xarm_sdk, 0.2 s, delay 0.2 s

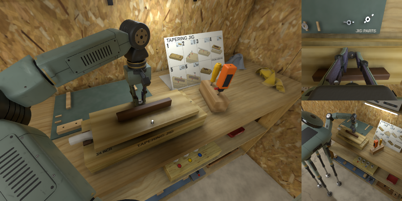R 624 -166 127, 0 0 -100, 1 -100 0, 22. Base. Camera 233 -35 476, 68 -32 -66, -42 -91 0
arm.set_servo_cartesian([623.5, -165.6, 127.1, 179.7, -0.1, 0.6])
arm.set_gripper_position(156)
base.move(0.0, 0.0, 0.0)

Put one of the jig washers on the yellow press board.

arm.set_gripper_position(256)
base.move(-0.1, 0.1, 0.0)
